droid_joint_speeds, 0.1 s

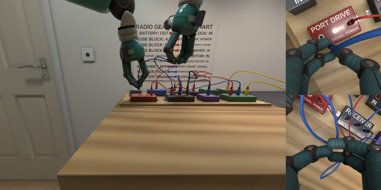R joints 124 64 -75 106 97 -86 125, 525 -112 157, 24 8 -97, 57 -82 8, 0, tips 0 -10 129, 12 -1 130, -12 -2 129. L joints 128 51 -91 98 -86 66 -43, 562 18 89, 28 -17 -94, -48 -88 1, 0, tips 0 7 145, 12 -13 147, -12 -3 144. Torso joints 396. Base. Head 0 13. Camera 190 0 125, 98 0 -22, 0 -100 0

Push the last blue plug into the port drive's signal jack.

[0.00, 0.01, 0.00, 0.01, 0.00, 0.00, 0.00, 1.00, 0.000, 0.000, 0.000, 0.000, 0.000, 0.000, 0.000, 0.000, 0.000, -0.03, -0.22, 0.01, -0.30, 0.02, 0.01, -0.10, 1.00, 0.000, 0.000, 0.000, 0.000, 0.000, 0.000, 0.000, 0.000, 0.000, 0.000, 0.000, 0.000, 0.00, 0.00, 0.00]
